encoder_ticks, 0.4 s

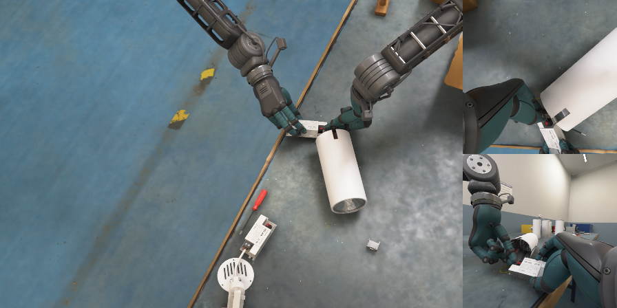R joints 41 7 -94 66 -68 -21 155, 473 208 27, 13 71 -69, 83 31 47, 34, tips 16 23 124, 24 72 126, 7 71 125, -10 43 56. L joints 31 62 -62 99 73 -60 147, 453 283 32, 28 -71 -64, 34 -55 76, 0, tips 15 -43 125, 16 -55 127, 7 -44 68, -10 -41 61. Torso joints 409. Base. Camera 1242 497 1352, -42 -27 -87, -42 90 -8
2511,2129,982,2803,1274,1811,3814,34,16,23,124,24,72,126,7,71,125,-10,43,56,2404,2755,1339,3170,2876,1361,3717,0,15,-43,125,16,-55,127,7,-44,68,-10,-41,61,409,0,0,2048

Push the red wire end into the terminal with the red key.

2508,2125,981,2798,1267,1811,3817,19,17,52,115,22,54,121,6,56,119,-10,43,56,2398,2764,1342,3169,2885,1368,3704,0,15,-48,123,18,-45,124,7,-44,68,-10,-42,61,409,0,0,2048
